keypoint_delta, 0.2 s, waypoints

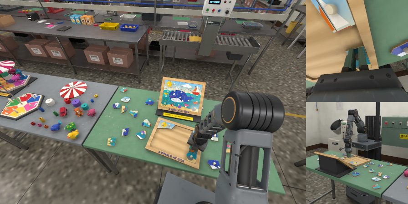R 249 744 311, 0 100 -2, 84 -1 -54, 11. Base. Camera 776, 0 74 68, 100 0 0

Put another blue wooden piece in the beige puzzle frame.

R500501500491501506509501494 B500500500
